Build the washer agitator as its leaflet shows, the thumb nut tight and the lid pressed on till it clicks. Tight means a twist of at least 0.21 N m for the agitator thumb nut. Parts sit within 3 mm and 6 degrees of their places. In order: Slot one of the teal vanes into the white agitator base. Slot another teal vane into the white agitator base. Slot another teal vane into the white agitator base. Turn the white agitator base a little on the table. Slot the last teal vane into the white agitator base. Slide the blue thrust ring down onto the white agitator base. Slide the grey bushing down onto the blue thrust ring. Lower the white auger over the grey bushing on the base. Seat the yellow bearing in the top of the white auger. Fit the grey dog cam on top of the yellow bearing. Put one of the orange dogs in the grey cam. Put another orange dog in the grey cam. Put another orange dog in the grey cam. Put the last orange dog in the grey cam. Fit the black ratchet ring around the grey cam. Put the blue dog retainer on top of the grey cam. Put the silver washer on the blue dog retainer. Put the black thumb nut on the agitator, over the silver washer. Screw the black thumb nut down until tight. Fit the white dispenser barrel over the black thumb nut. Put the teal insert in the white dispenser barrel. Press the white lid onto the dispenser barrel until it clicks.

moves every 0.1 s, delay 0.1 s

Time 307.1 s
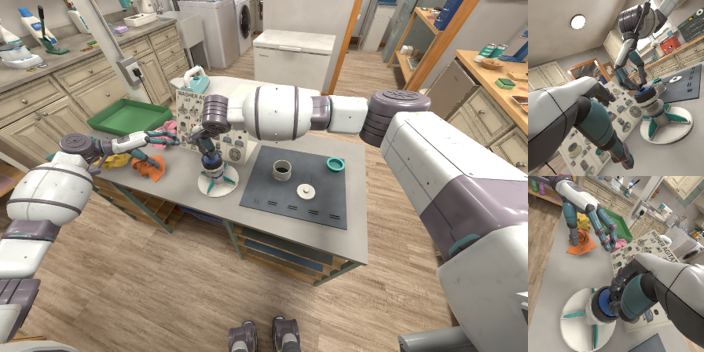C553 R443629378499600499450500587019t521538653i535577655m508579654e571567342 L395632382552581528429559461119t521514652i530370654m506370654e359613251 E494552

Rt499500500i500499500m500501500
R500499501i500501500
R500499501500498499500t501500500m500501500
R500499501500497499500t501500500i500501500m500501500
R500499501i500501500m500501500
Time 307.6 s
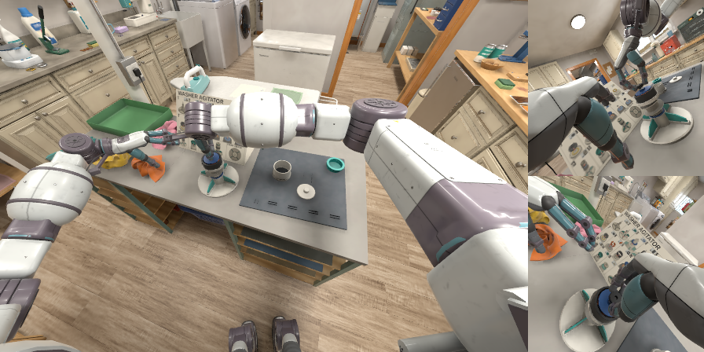C553 R443629379500600500473500596024t520535653i535578655m508580654e567569343 L395632382552581528429559461119t521514652i530370654m506370654e359613251 E494552

R500499501500488500500t500497499i500505499m500505499
R500499501500470500500t501492499i499510499m500509500e523490499
R502499501500459500500t501491500i499509500
R502499501500459500500t501494501m501504501e523479500
R501501500499461501500t501499501m501500501e516479501
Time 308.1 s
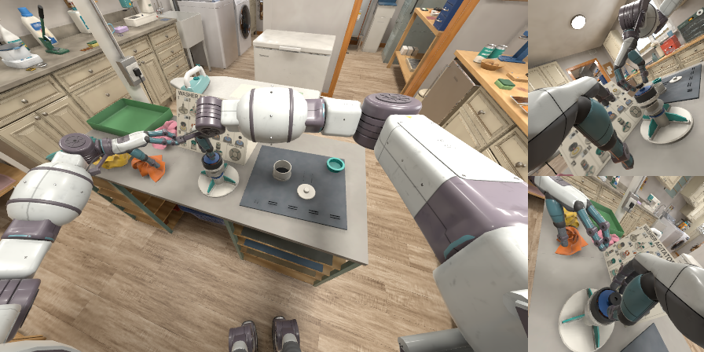C553 R443628379501600500435500576041t521527653i534588654m508589654e576563343 L395632382552581528429559461119t521514652i530370654m506370654e359613251 E494552

R499499500499464501500
R499501499499467501500t500502500m500499500e502478503
R500500500499470501500e497474504
R501498502499471501500
R500500501499470501500
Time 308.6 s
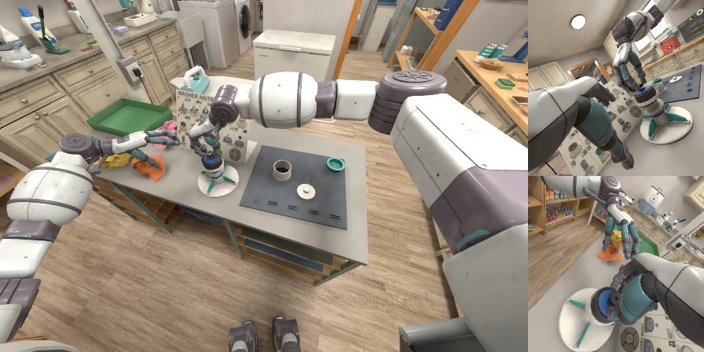C553 R443628379501600501403501525040t521528653i534588655m509588655e577553344 L395632382552581529429559461119t521514652i530370654m506370654e359613251 E494552

R500502500499468500500
R499500501499468500500e481517501
R499500500499465500500
R499500499499461500500
R500501500500457499500e455509503
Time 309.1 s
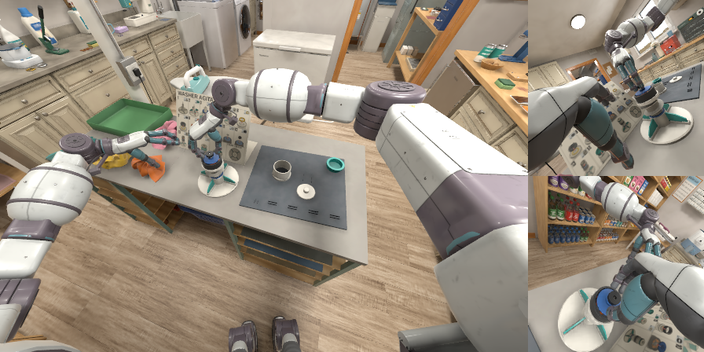C553 R443628379500600501406500466040t521528653i534588655m509588655e566563344 L395633382552581528429559461119t521514652i530370654m506370654e359613251 E494552

R499501500500452499500
R499500500500447499500e434496501
R498501499499445498500
R498499500500445498500e427487494
R498500499500445498500
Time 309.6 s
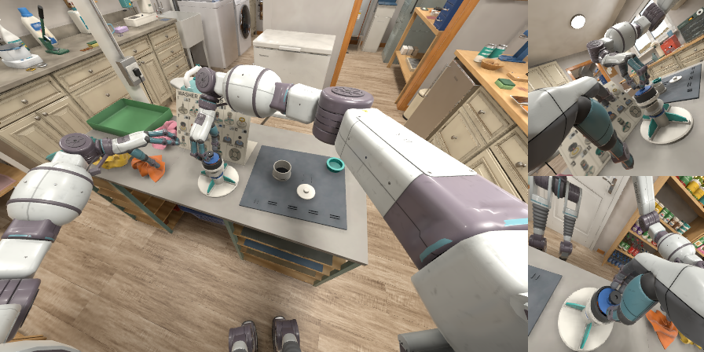C553 R443628379498600500470499405040t521528653i534588655m509588655e534562344 L395633382552581528429559461119t521514652i530370654m506370654e359613251 E494552

R499499499501449498500t500502500i500498500m500498500e442485490
R499499499501468497500t500506500i500495500m500495500
Rm500495500
Rt500505500i499495500m500495500
R501500500t500505500i499495500m500495500
